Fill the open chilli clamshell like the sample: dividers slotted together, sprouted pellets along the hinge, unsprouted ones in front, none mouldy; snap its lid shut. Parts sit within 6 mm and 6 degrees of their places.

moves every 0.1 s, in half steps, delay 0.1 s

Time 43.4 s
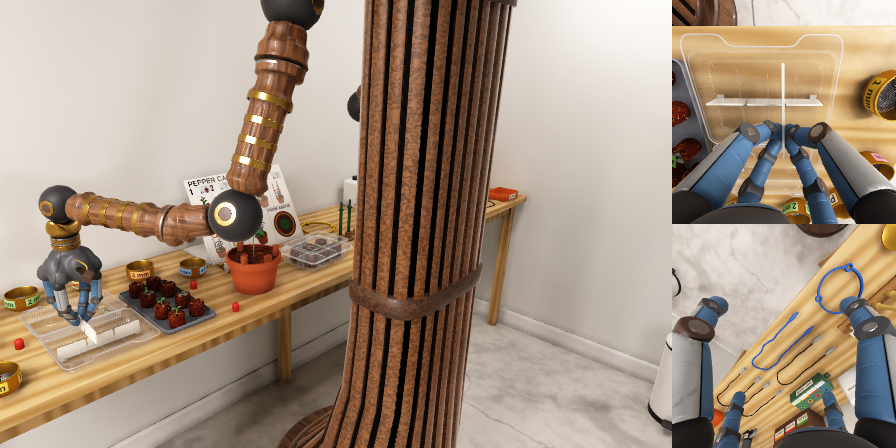C519 R616614745500600501432499573195t500390679i609500679m500609679r391500679e526549694 L350658515500600500502500400003t500511679i512499679m501488678r489500679e452584491

L502512499500502500500
L501524497
L501528497500502500500e499502509
L501526497
L502526499
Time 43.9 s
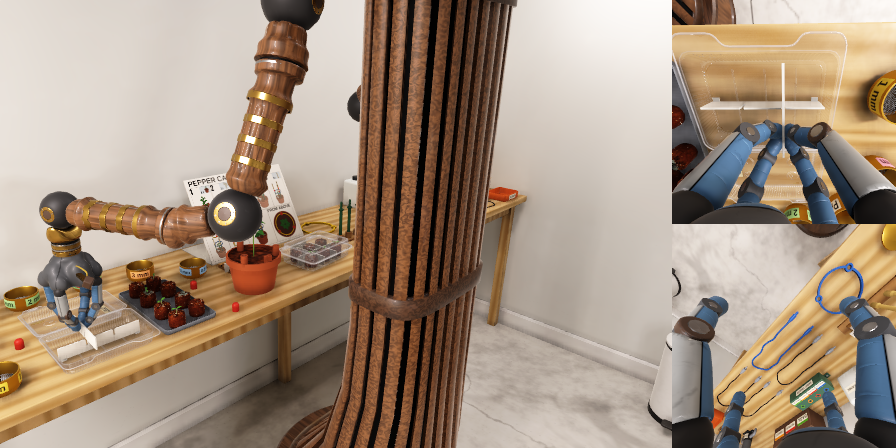C519 R616614745500600501432499573195t500390679i609500679m500609679r391500679e526549694 L350663515500600500501500400003t500511679i512499679m501488678r489500678e452585492

L502526499
L502524499
L502522499
hold
L501502497
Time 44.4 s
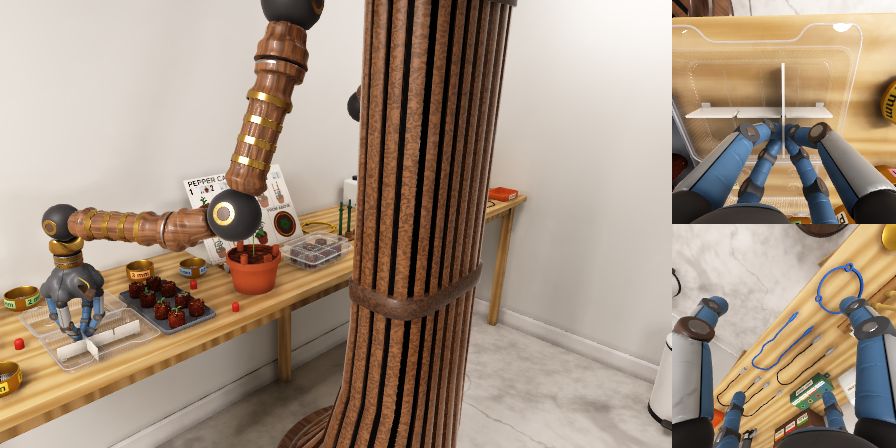C519 R616614745500600501432499573195t500390679i609500679m500609679r391500679e526549694 L351670515500600500501500400003t500511679i512499679m501488678r489500678e451585493

hold
hold
Lt500492496i489503494m499510495r511501494
Lt500499500i499500500m500501500r501500500
Lt500501500i501500500m500499500r499500500
L502500499t500501499i501500499m500499499r499500499
